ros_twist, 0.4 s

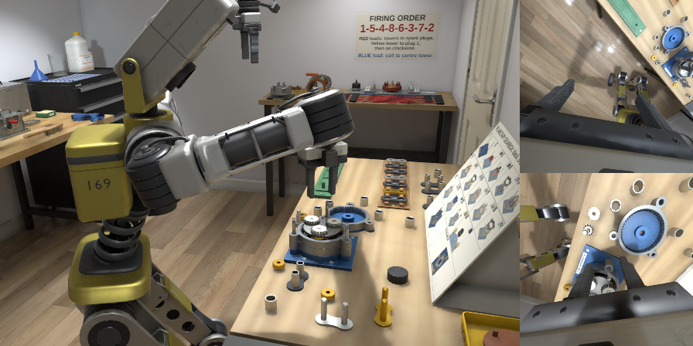R 431 -8 936, -1 0 -100, 99 13 -1, 48. L 338 340 1229, 0 0 -100, 0 -100 0, 110. Base. Camera 54 -972 1366, 21 91 -35, 97 -24 -3

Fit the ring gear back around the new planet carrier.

right_twist: {linear: {x: 0.056, y: 0.074, z: -0.123}, angular: {x: 0.00, y: 0.00, z: -0.27}}
right_gripper: {position: 0.048}
left_twist: {linear: {x: 0.000, y: 0.000, z: 0.000}, angular: {x: 0.00, y: 0.00, z: 0.00}}
left_gripper: {position: 0.110}
cmd_vel: {linear: {x: 0.000, y: 0.000}, angular: {z: 0.000}}
